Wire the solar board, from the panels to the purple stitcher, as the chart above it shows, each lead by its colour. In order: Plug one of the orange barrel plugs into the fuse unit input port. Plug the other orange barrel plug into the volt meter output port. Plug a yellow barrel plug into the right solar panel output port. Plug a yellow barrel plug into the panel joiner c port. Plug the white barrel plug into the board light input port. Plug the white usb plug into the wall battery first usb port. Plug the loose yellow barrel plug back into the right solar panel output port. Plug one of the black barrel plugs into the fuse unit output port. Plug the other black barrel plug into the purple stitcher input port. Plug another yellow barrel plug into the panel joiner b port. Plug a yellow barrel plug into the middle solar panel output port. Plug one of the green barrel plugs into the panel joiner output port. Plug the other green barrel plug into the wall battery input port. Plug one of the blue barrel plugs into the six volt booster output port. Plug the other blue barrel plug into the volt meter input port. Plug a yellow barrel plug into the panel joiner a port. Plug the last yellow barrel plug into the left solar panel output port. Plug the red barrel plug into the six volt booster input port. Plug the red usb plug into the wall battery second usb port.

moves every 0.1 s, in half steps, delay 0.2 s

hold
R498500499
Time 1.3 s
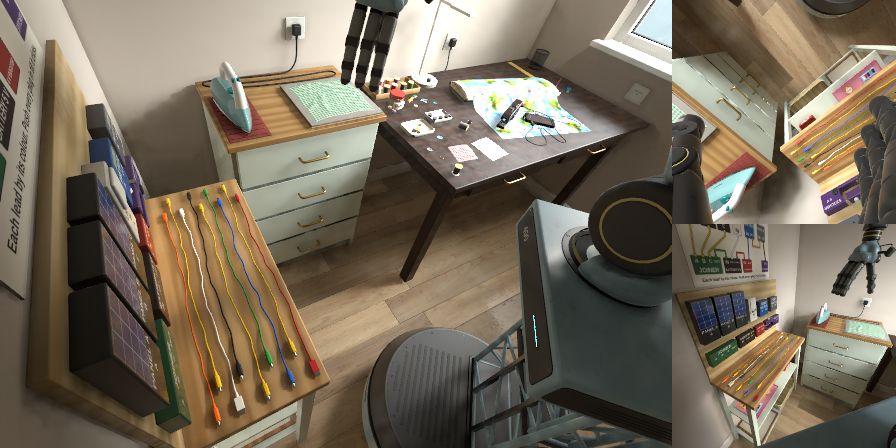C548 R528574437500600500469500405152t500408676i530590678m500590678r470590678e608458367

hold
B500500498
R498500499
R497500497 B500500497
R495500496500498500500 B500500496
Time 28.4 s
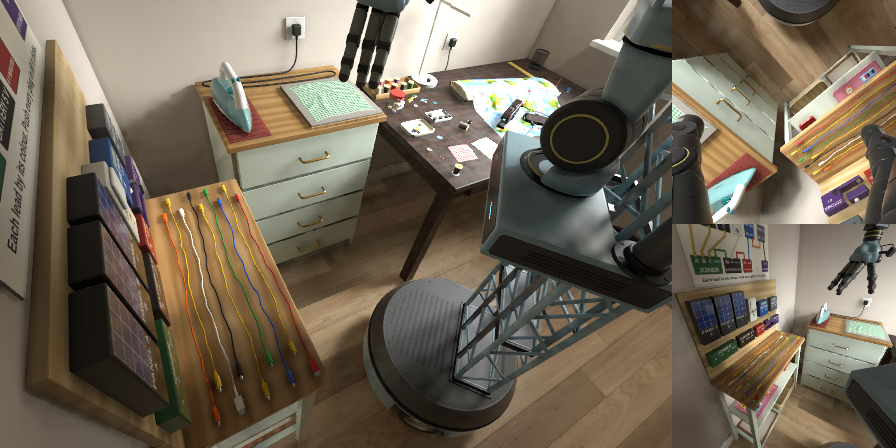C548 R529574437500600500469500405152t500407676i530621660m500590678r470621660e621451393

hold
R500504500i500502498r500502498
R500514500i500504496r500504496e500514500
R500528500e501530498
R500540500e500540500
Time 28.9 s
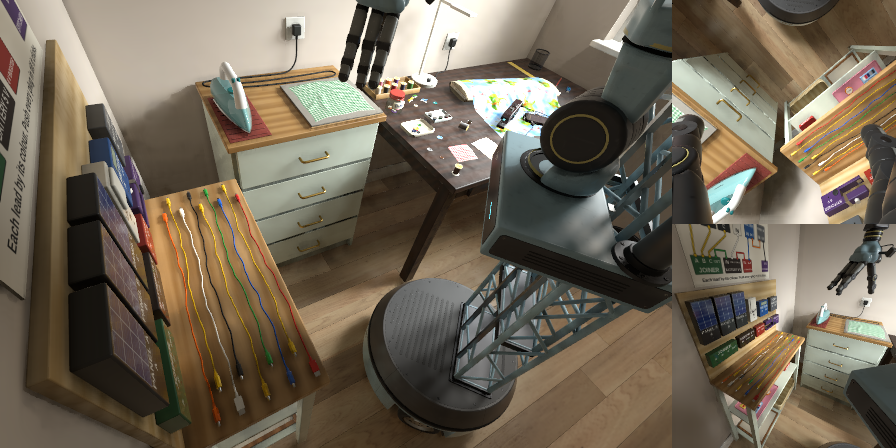C548 R529575437500600500469500405152t500407676i530622660m500590678r470622660e621452393

R500550500e497542503
R500550500e497542503
R500546500e499542502
R500542500e500542500
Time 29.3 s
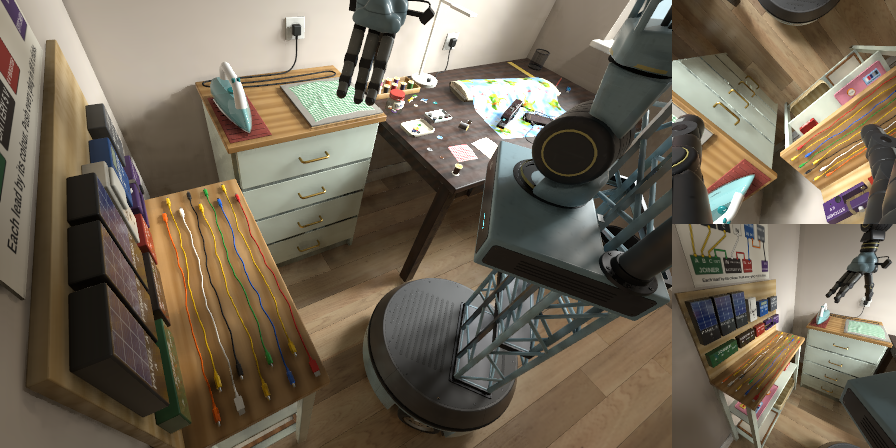C548 R529586437500600500469500405152t500407676i530622660m500590678r470622660e620461394

R500540500e501542498
R500538500e501542498
R500540500e500542500
R500542500e500542500
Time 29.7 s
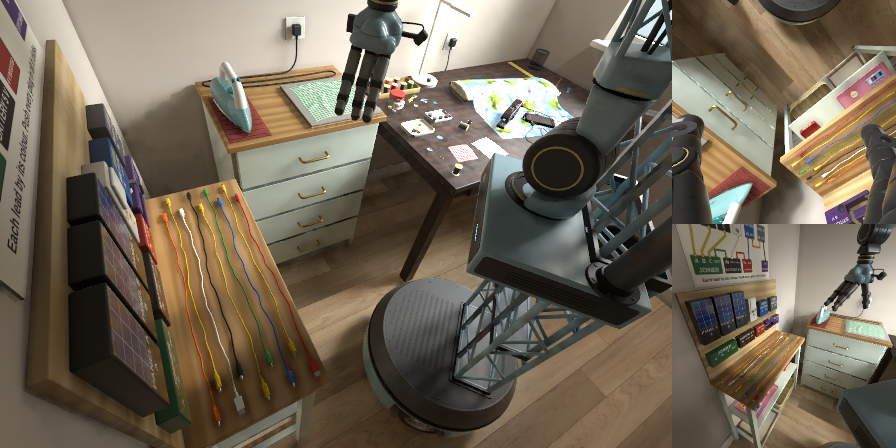C548 R529595437500600500469500405152t500407676i530622660m500590678r470622660e620470394

R500542500e500542500
R500540500e501542498
R500536500e503542497
R500526500e505538494
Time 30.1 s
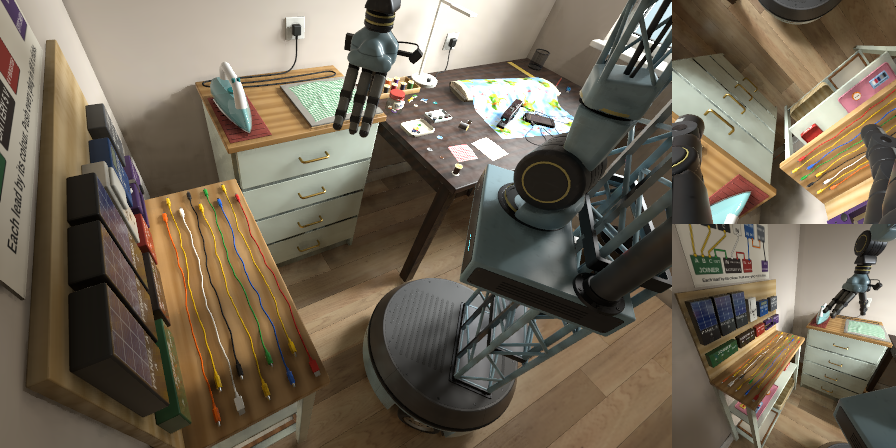C548 R529603437500600500469500405152t500407676i530622660m500590678r470622660e620477394

R502512501e504522495
hold
hold
hold
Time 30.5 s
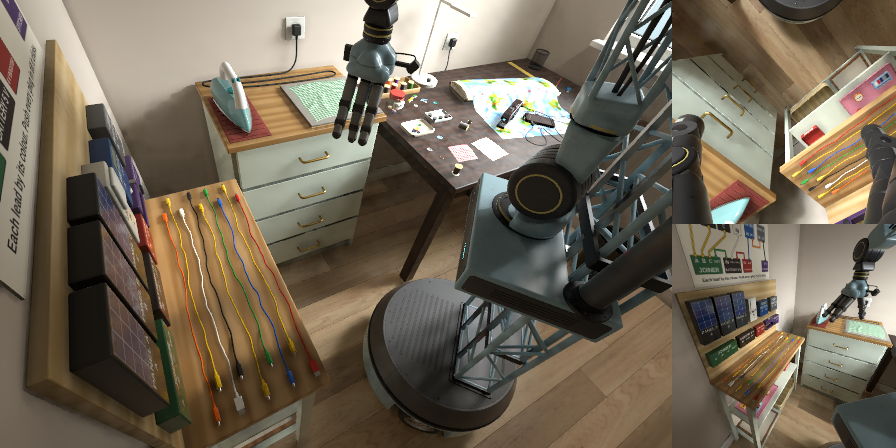C548 R529607437500600500469500405152t500407676i530622660m500590678r470622660e621484393

hold
R496504499502496501500t500501500i500503497m500499500r500503497
R490506499502492501500t500504500m500496500
R483510498503486503500t500508500m500492500
R476516497503478505500t500510500m500491500
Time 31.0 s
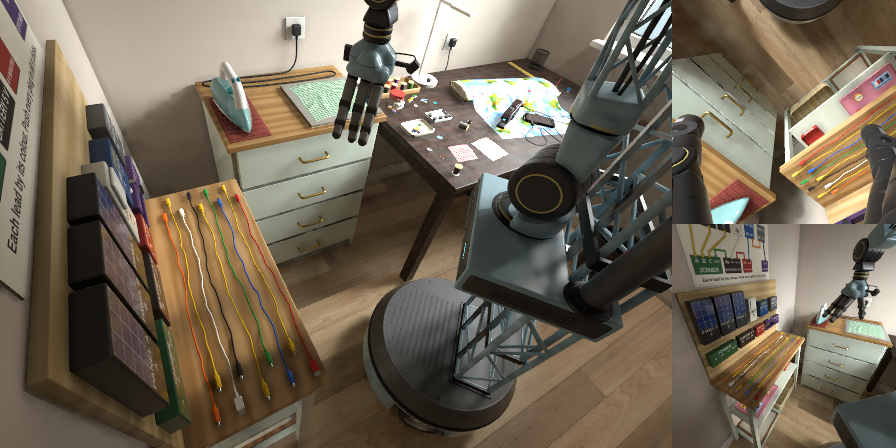C548 R528607437500600500470500405152t500408676i530622660m500590678r470622660e621484393

R467520495505472507500t500511499m500490499
R461522496508468507500t500509499m500490499
R459524496509464508500t500507500m500490500
R459526496509464508500t500506500m500490500
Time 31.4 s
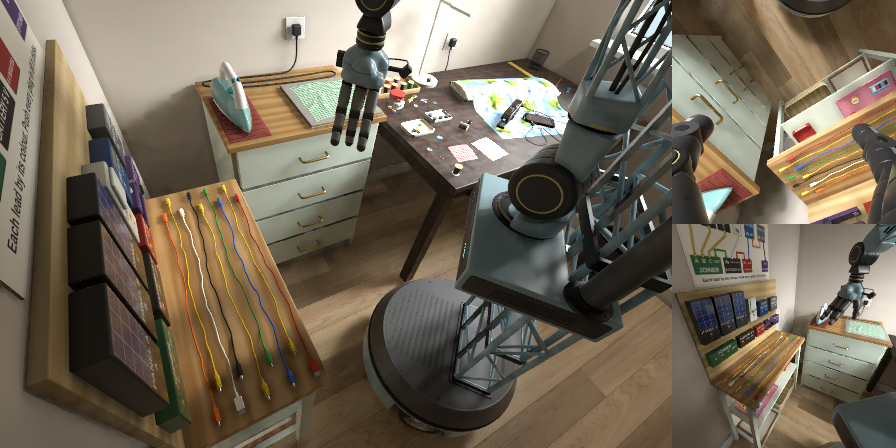C548 R522611437496600503488503401134t500420676i530621660m500577678r470621660e617485396

R459526496509464508500t500506500m500489500
R457524494509464508500t500507500m500488500
R458524493512464508500t500508500m500488500
R459524496512464508500t500508499m500489500e477506523
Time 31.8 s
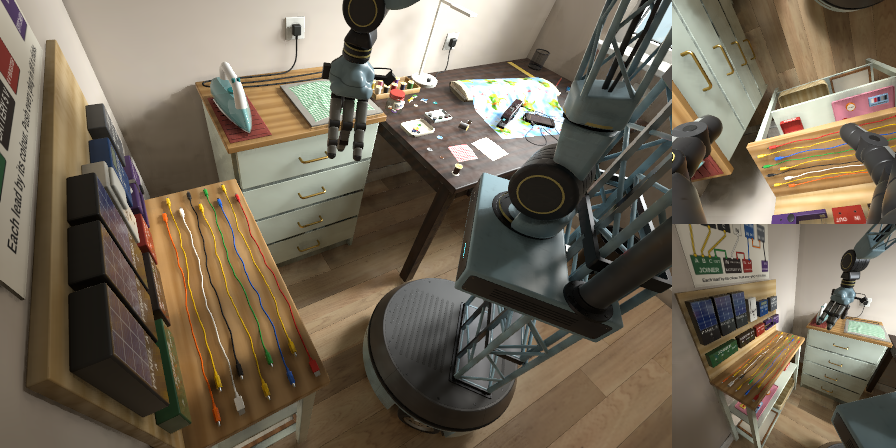C548 R514616436491599507512508401116t500427676i530621660m500566678r470621660e613485399

R459526496510464506500t500508500m500489500
R459526496512466505500t500509500m500489496
R458526493514466505500t500509500m500488491
R458524493514466505500t500510500m500488487
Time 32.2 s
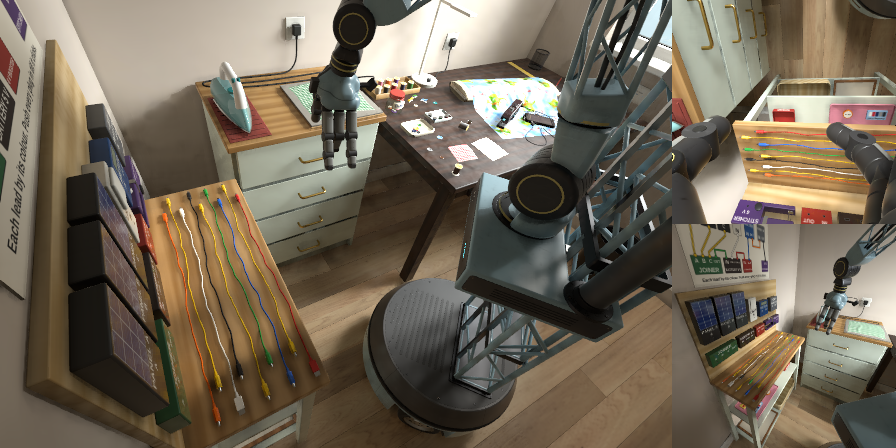C548 R503622435483598512541518410091t500436676i530621660m500551678r470621660e605487405

R459524496514466505500t500510500m500490486
R459524496514464505500t500509499m500490490
R457526494514464505500t500509495m500490496
R460526494516466503500t500510490m500491499
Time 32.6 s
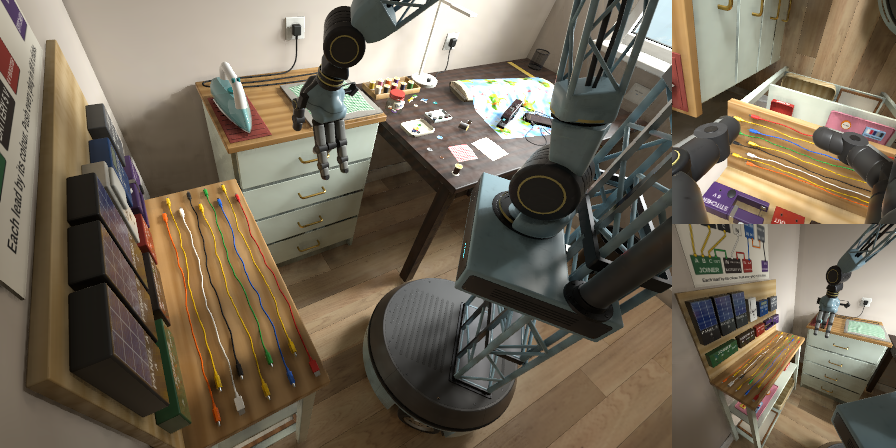C548 R495627434478596517559527424068t500445676i530621660m500536665r470621660e600489408

R459526496516468503500t500511486m500495500
R459524496517468502500t500511486m500497500
R459524496517466502500t500510491
R459524496519466503500t500508496m500499500
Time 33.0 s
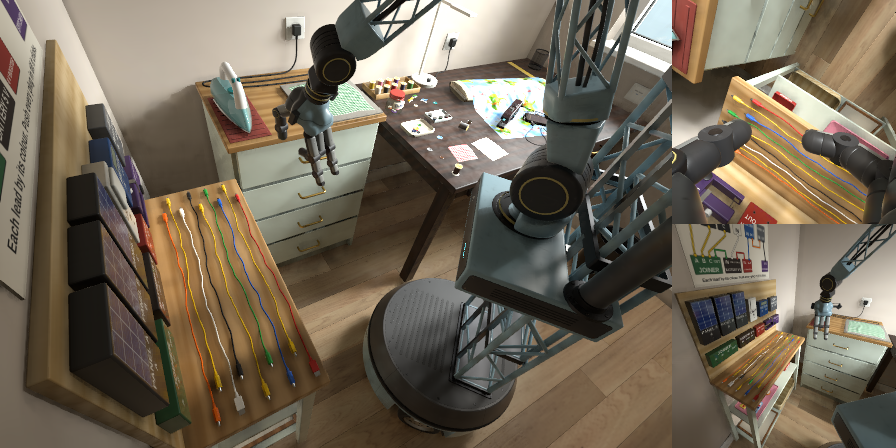C548 R484633433471593521578536448042t500460665i530621660m500526660r470621660e590493412

R459526496520468501500t500507499
R458526493518468500500t500506500
R458526493518468500500i500505496r500505496
R460524497521470500500
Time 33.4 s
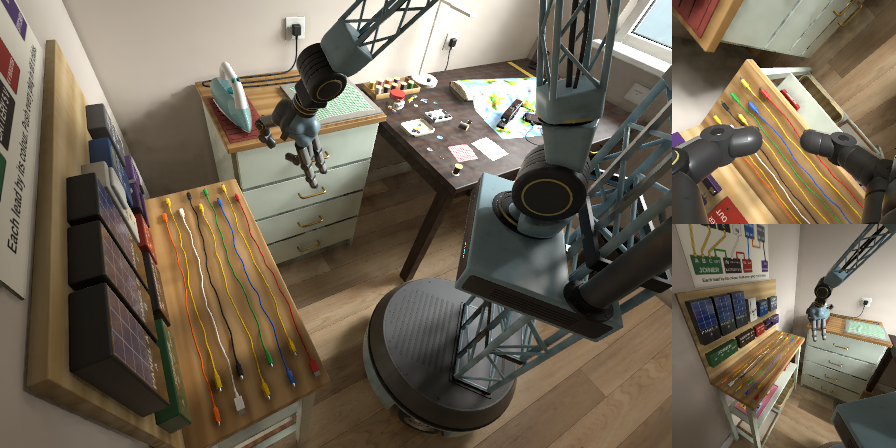C548 R475639432465590526588542475031t500470658i530621660m500525660r470621660e581496412

R459524496521470500500
R457524494521468500500i500501499r500501499
R459526496523470498500
R459524496523470498500
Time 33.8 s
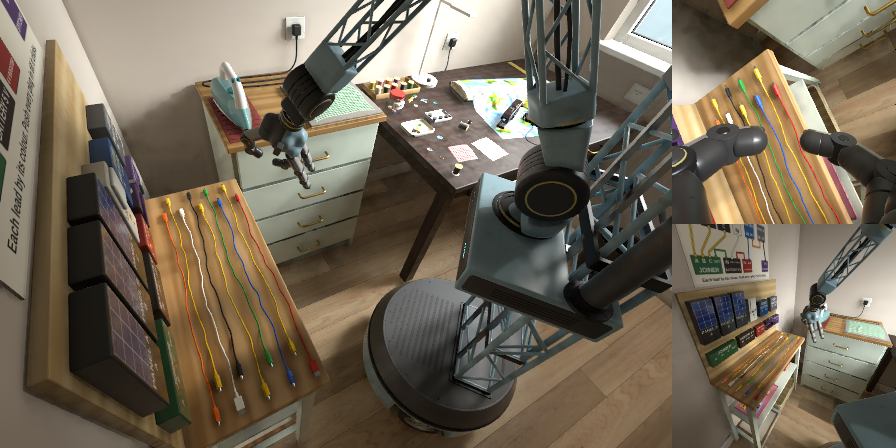C548 R465644431459586530591542503028t500473658i530625657m500525660r470625657e572500410

R459524496523470498500
R457524497523472498500
R457526497525472498500e458528493
R459526496525472498500
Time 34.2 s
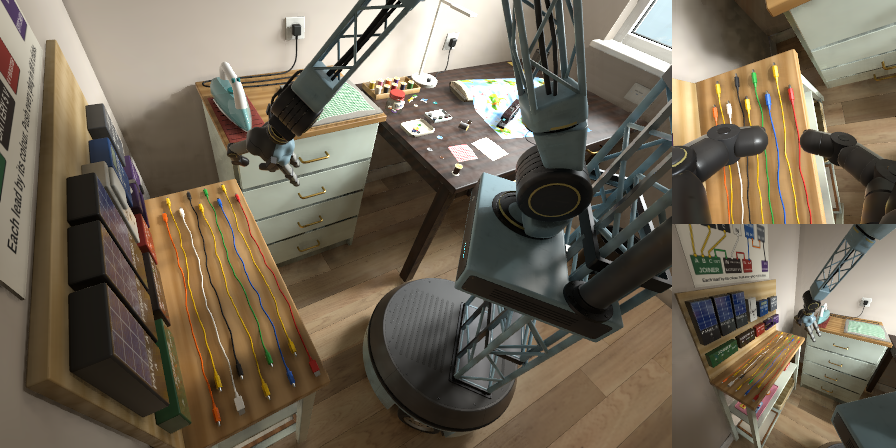C548 R456650430453582534588537531028t500473658i530625657m500525660r470625657e562506407

R459524496525472498500
R459524496525472495500
R457526497525474495500
R457524497527474497500
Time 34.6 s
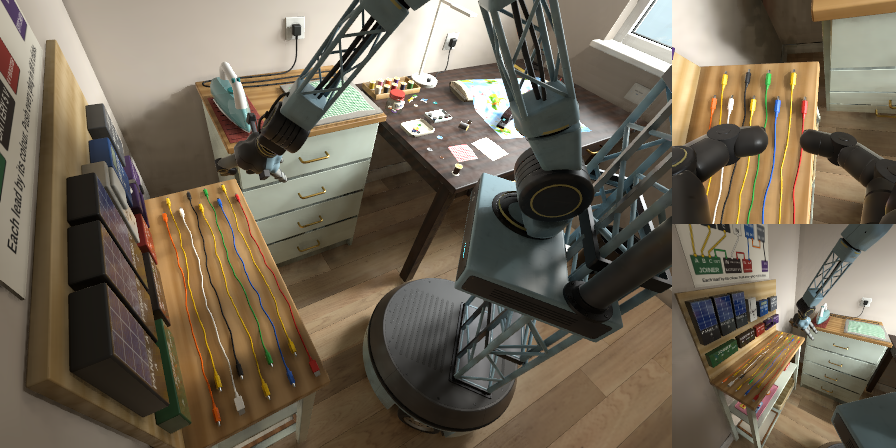C548 R447656429448577538579526555028t500473658i530625657m500525660r470625657e553512405

R457524497527474497500
R459526496528474495500
R457526497528476495500
R459524496525478495500
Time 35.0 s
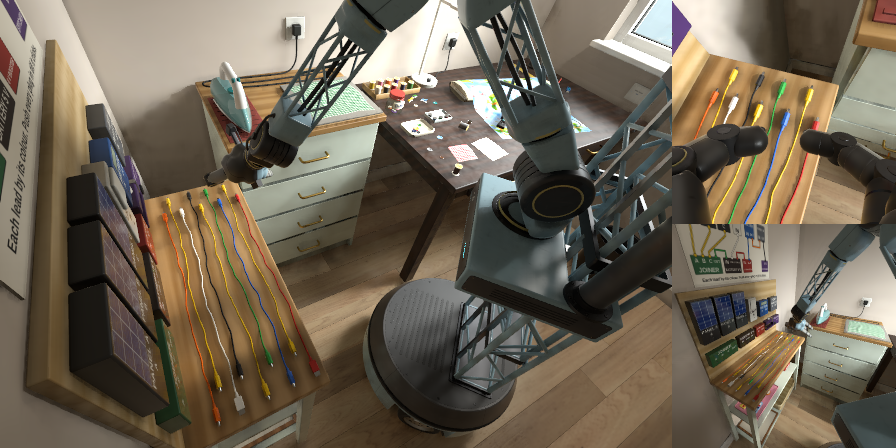C548 R437661429443571541567511574028t500473658i530625657m500525660r470625657e544520403

R466520497522480496500
R473518498520484496500
R482512500514490499500
R489508498508492499500
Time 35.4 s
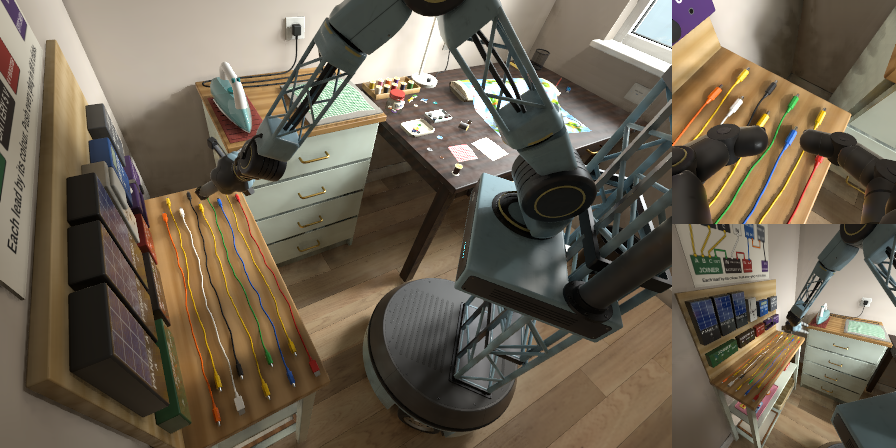C548 R430665428440567544555495583028t500473658i530625657m500525660r470625657e539525400

R496502499
hold
hold
hold
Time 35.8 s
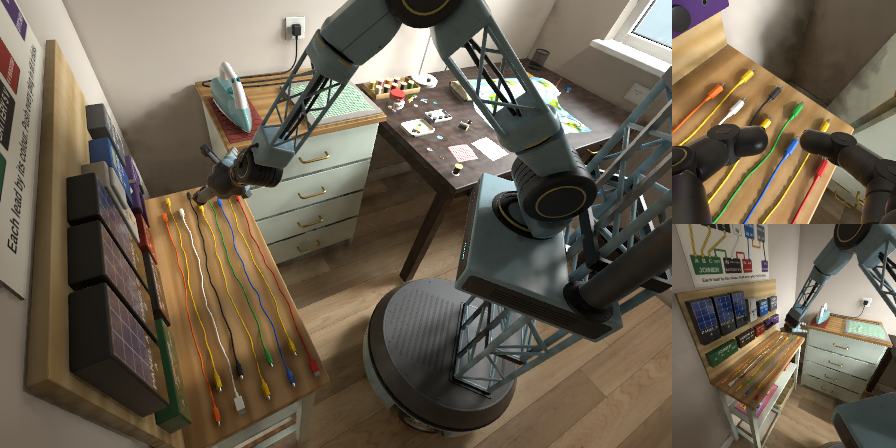C548 R427667428438564545550488586028t500473658i530625657m500525660r470625657e536528399

R493504496
R482510493
R469518487e479524497
R458524482e471534493
R443532474e462548486
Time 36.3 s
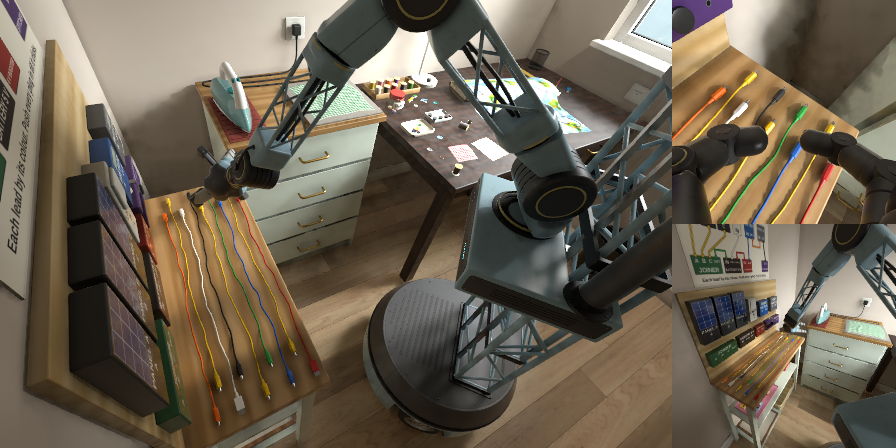C548 R423669426438564545550488586028t500473658i530625657m500525660r470625657e533531398

R431538466
R425540464
R427538465
R436532470
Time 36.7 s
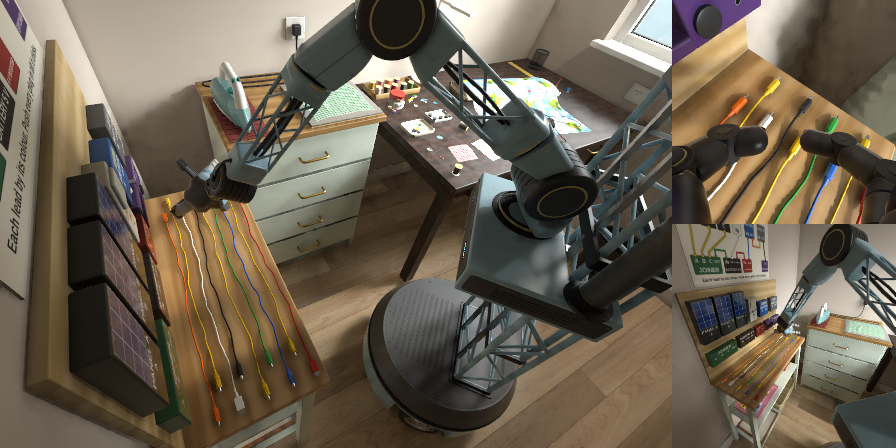C548 R409677420438564545550488586028t500473658i530625657m500525660r470625657e525543394

R449526477
R466518484
R479510490e489522501
R490504496
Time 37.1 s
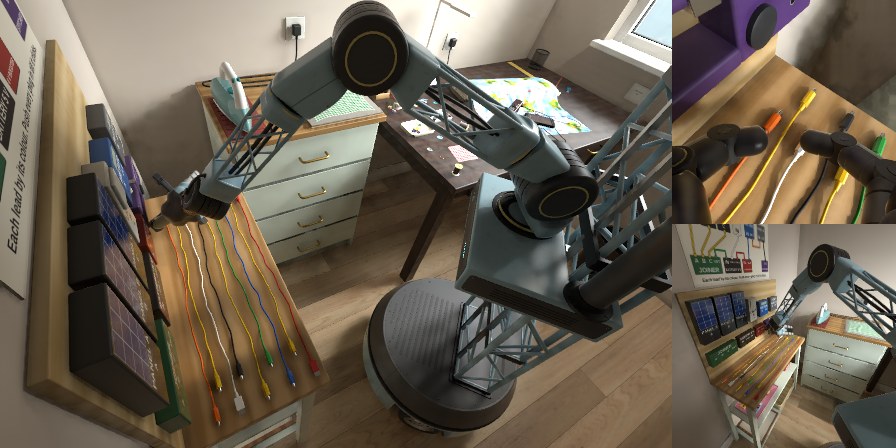C548 R398683415438564545550488586028t500473658i530625657m500525660r470625657e519552390

hold
hold
hold
R496502502503500500500
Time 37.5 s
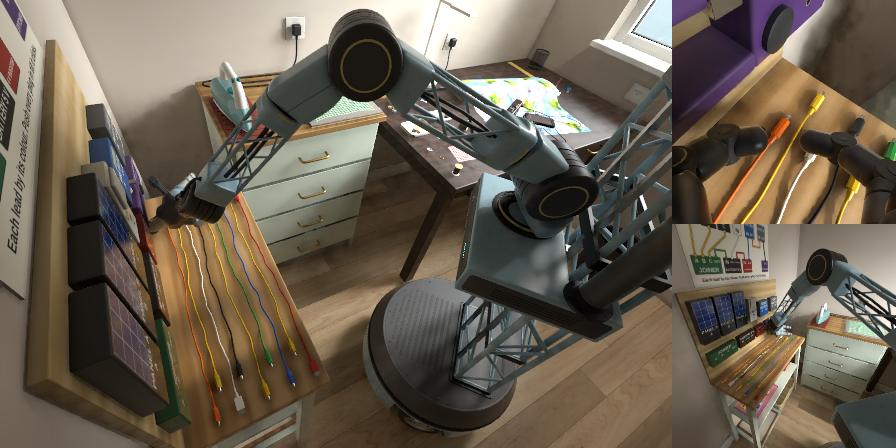C548 R396684414438564545550488586028t500473658i530625657m500525660r470625657e518555390

R489506504505500497500
R481514507511498494500
R477518512514498493500
R481520510512500495500
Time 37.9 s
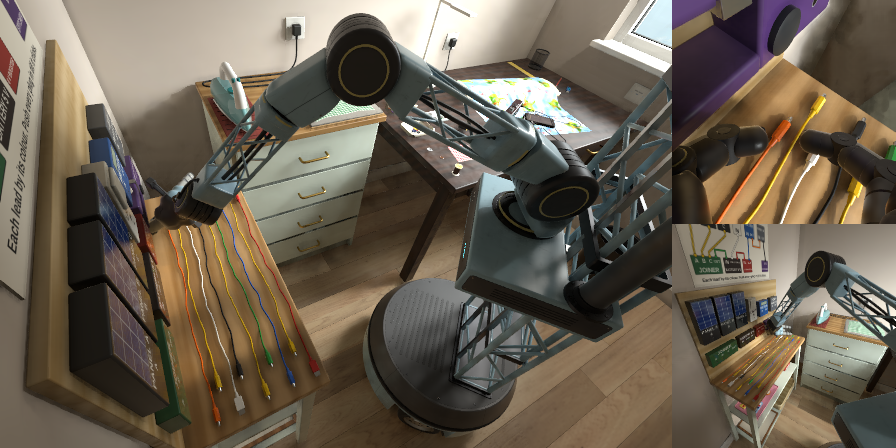C548 R394685414439564547549484586028t500473658i530625657m500525660r470625657e517556390

R486518507508500497500
R492516503
R497516500
R501512498
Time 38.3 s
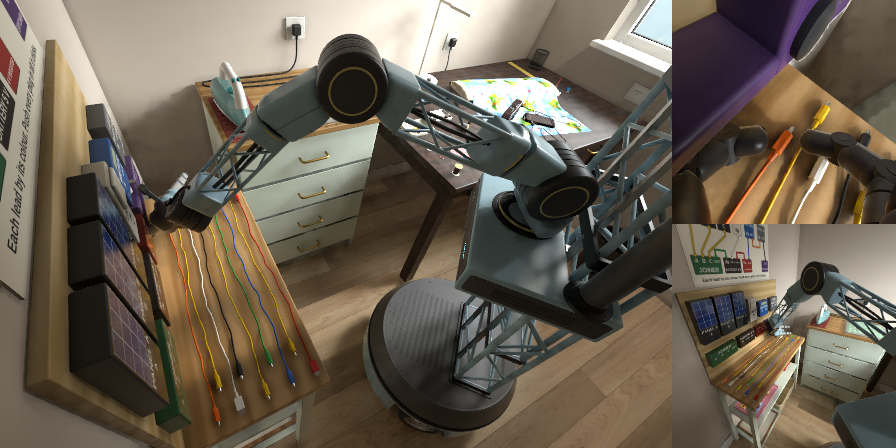C548 R391689416441563551548476584028t500473658i530625657m500525660r470625657e514565388

R501506498
hold
hold
R503502503501504498500
R505502504501510498500
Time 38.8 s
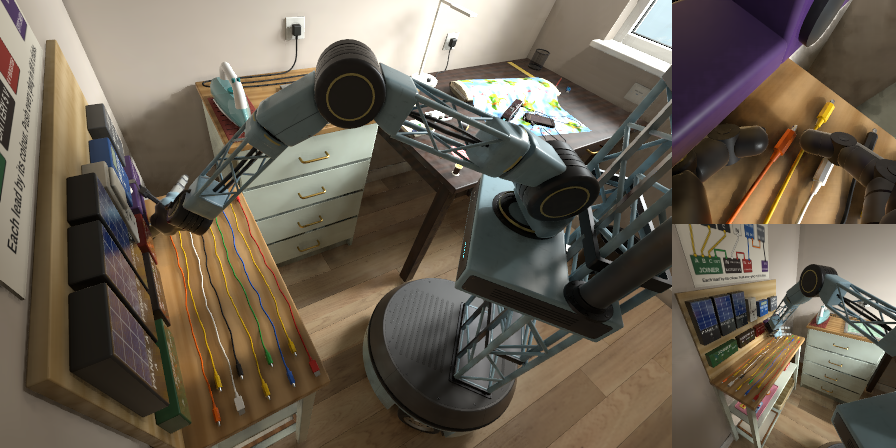C548 R391691416441562551548476584028t500474657i530625657m500525660r470625657e513566388

R509502505500518500500t500500501
R513502509500526500500
R515502510501530498500
R512502511500530500500
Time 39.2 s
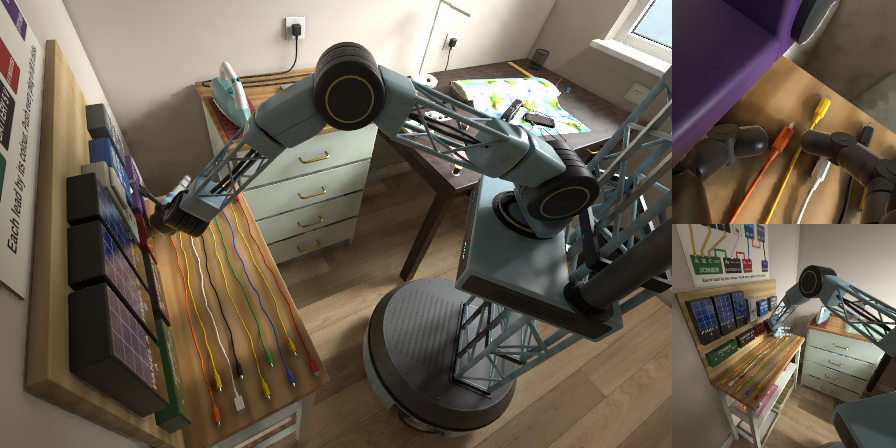C548 R392691417445563555554476581028t500473658i530625657m500525660r470625657e513567387

R511504509496524505500
R511506509492516509500
R508506507489510509500e501496514
R505504504491504508500t500501500
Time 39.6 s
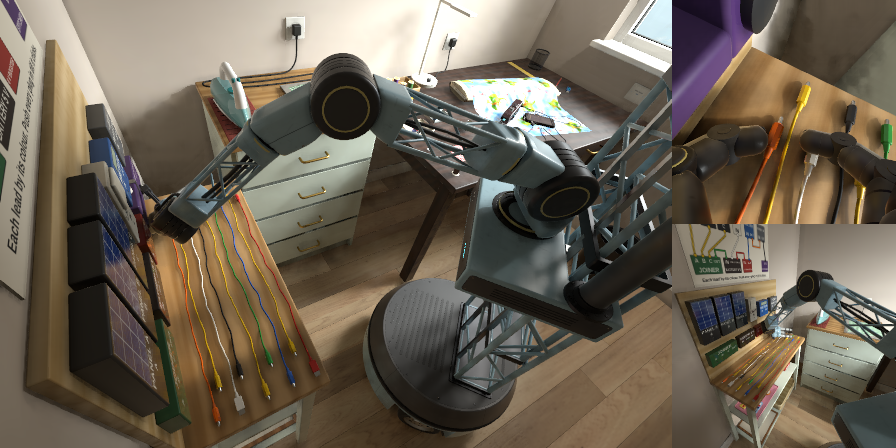C548 R395691419455563564569479569028t500473658i530625657m500525660r470625657e512571386

R502506501
R500506500497500503500
hold
Rr500497503
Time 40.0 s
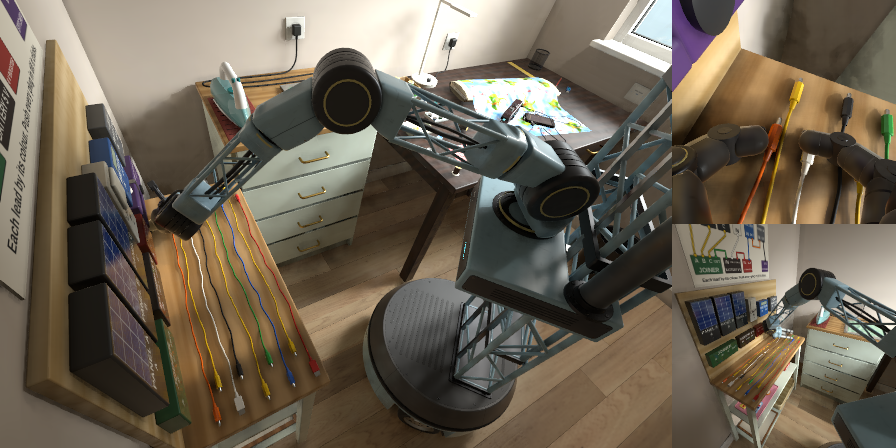C548 R396691420455564562573486567026t500474658i530625657m500524660r470627654e512569388

Rr500496503
R500508500t500503500m500497501r500497503
Rt500505500m500496501
Rm500496501
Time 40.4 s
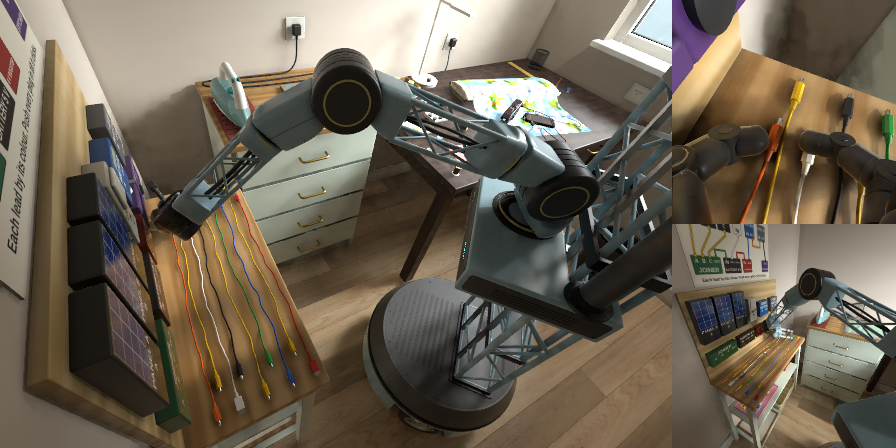C548 R396691420455564562573486567026t500474658i530625657m500524659r470627654e512569388

R501510498t500504499m500496500r500497503
Rt500498499m500495500
Rm500495500
Rt500497500m500496501
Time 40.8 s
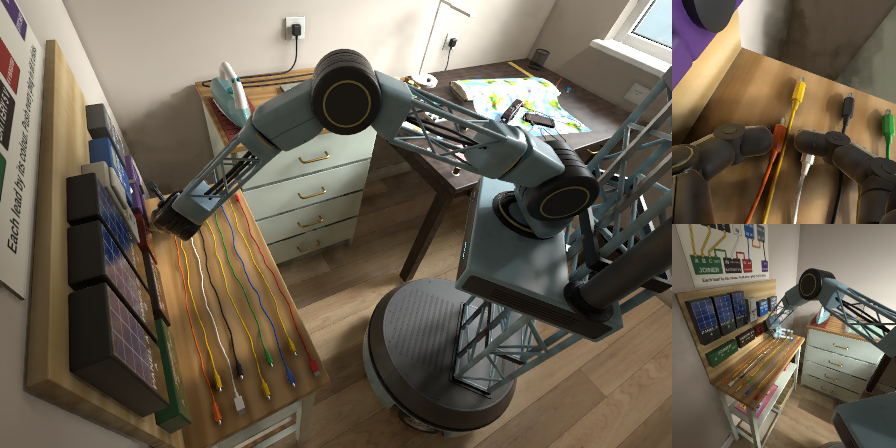C548 R396692420455564562573486567017t500478658i530625657m500519660r470628654e512570388

Rm500496500
R500504500m500496500
R500498500m500496500
R500490500m500496501
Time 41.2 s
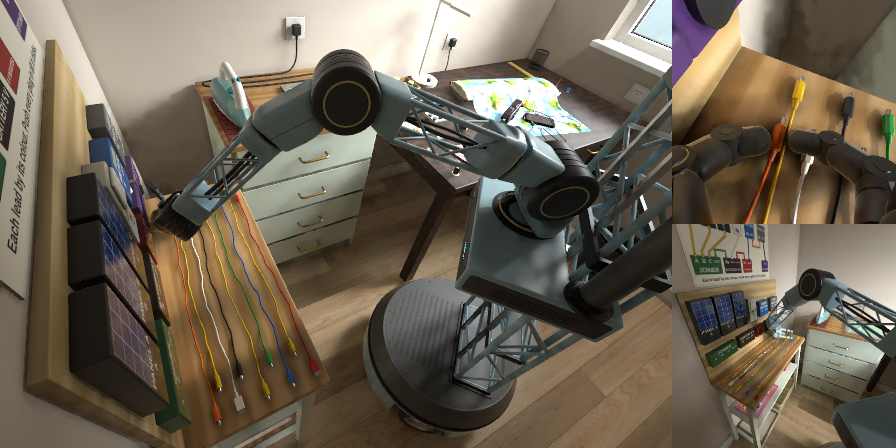C548 R396692420455564562572485567014t500476658i530625657m500513660r470628654e512570388

R500482500m500496501
R502474501t500504499i500499501m500498499r500498502
R507468504t500510497i500496504m500492495r500496503
R512468508t500503500i500499500m500498500r500499500
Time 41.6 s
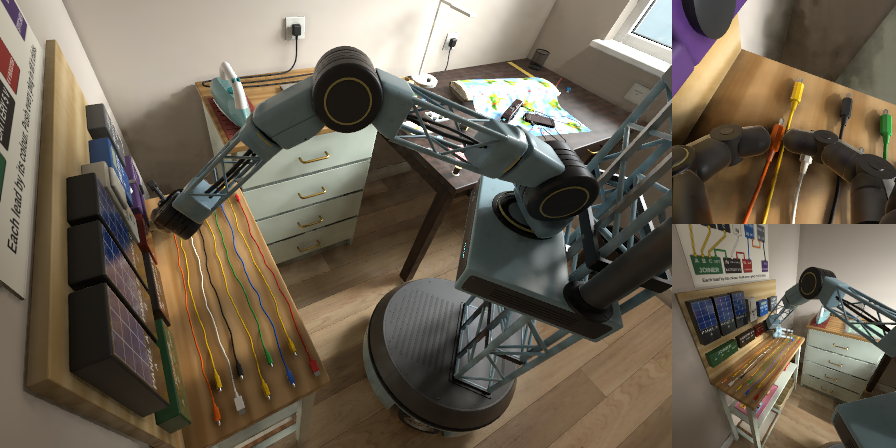C548 R396690420454564562573487567010t500476658i530625657m500509660r470625657e513568388

R512470508t500504501i500501499r500501499
R509480505t500504501
R503488503t500505501
Rt500506500i500503497m500501500
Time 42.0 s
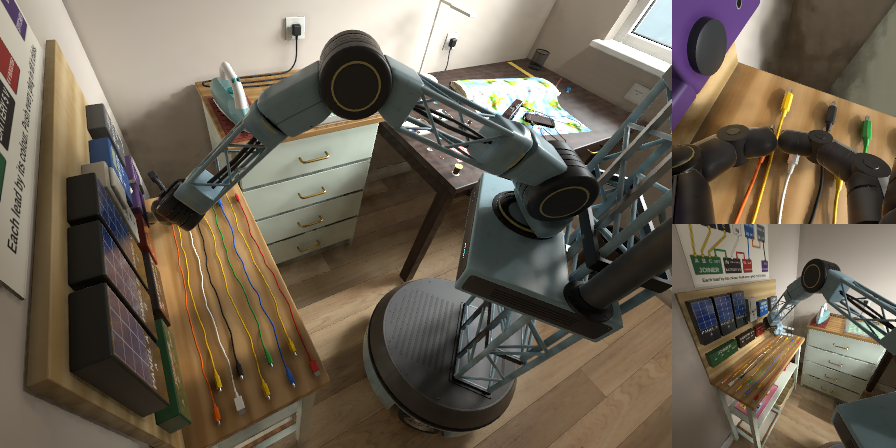C548 R398683421454564561573488567001t500481658i530621660m500505660r470624657e515560388

Rt500506500
Rt500506500
R501502498500498500500t500499500i500504496m500505500
R501502496500492500500t500494499i500504496m500508499
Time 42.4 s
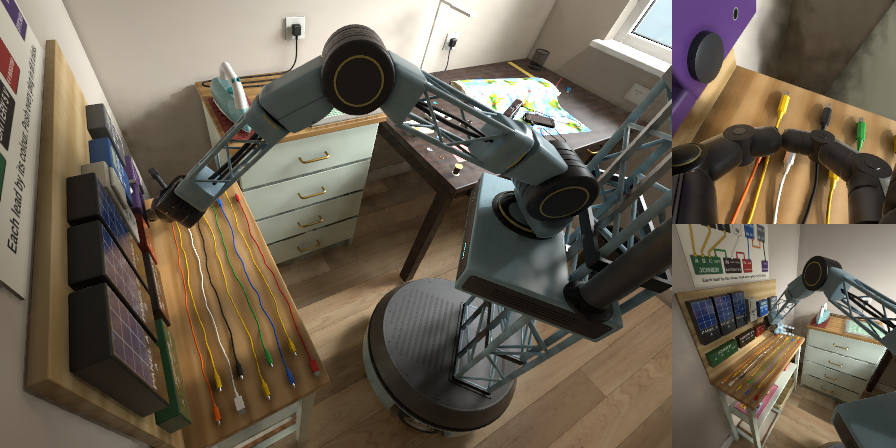C548 R398682421454564562573488567000t500487658i530622660m500508661r470625657e516560388

R501502496500482500500t500490499m500511499
R501502493500470500500t500488500m500512500
R502504491500464500500t500489501i500503497m500511500e514470512
R504504490500462500500e514472515
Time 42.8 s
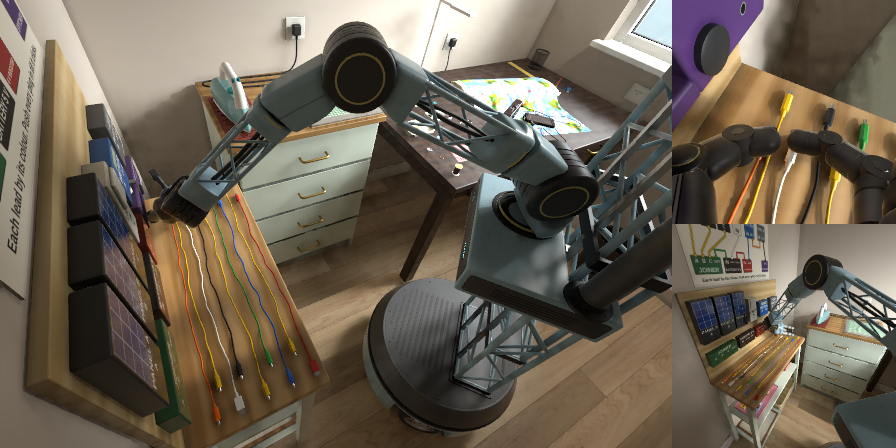C548 R398683420448564557566488574012t500482658i530622660m500517660r470625657e517557389

R504506490500462500500t500495500e513476519
R502504489501464498500e512480532
R502502491500468500500i500503497e508486539
R501502496500476500500e507490538
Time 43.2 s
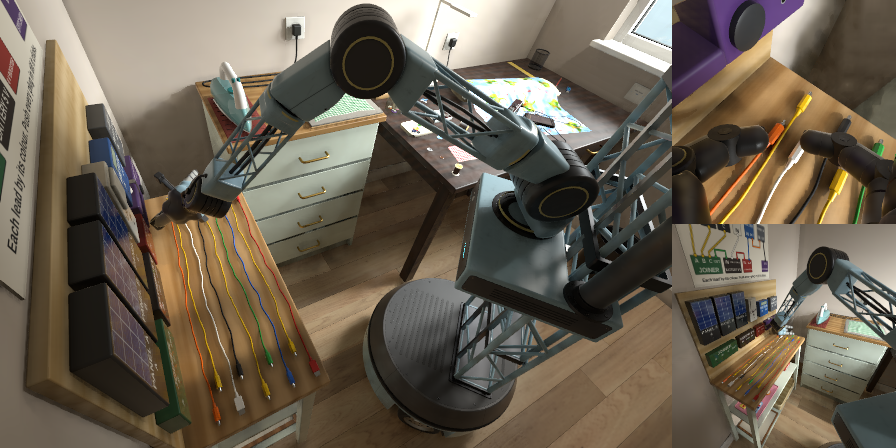C548 R398684417435564541543486589029t500473658i530621660m500525660r470625657e520552393

R500500497500486500500
R500500500i500503497
R500500500497498500500
Rt500501500i500503497
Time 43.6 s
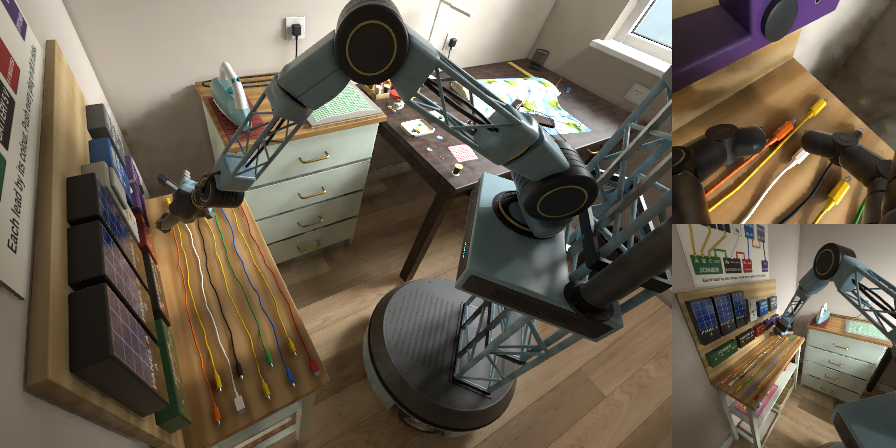C548 R398684416430564532530485594030t500472658i530620661m500526660r470625657e520551397

Ri500503497
R497502500i500506495
R493506502
R488514505i500508493
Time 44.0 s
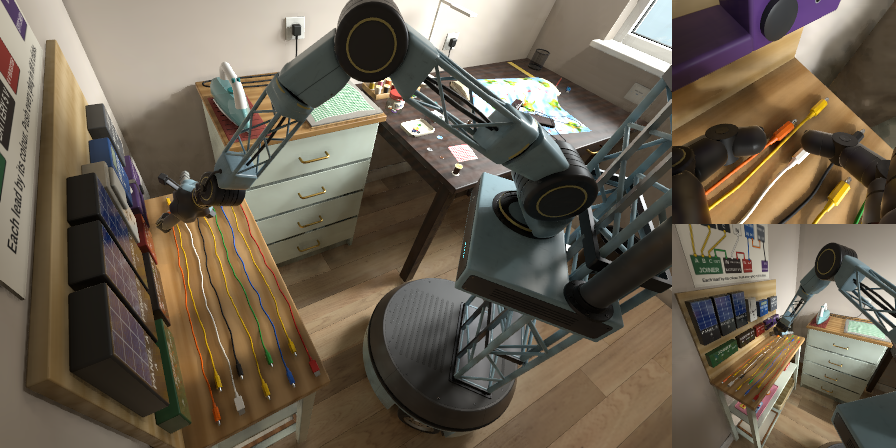C548 R398684416430564531529486595030t500472658i530618663m500526660r470625657e520551399

R482522505i500503497
R482526505
R488524505
R493518502
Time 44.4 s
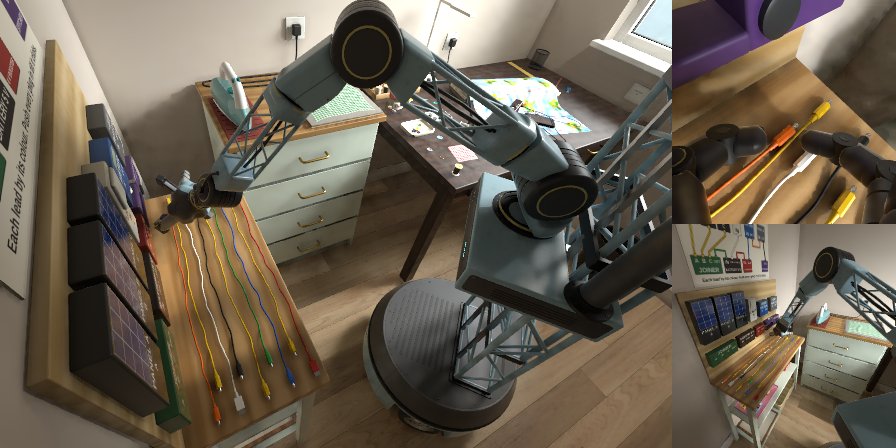C548 R395688417430564531529486595030t500472658i530624657m500526660r470625657e518556398

R497516500
R495510496
R491504492
R488500489500502500500
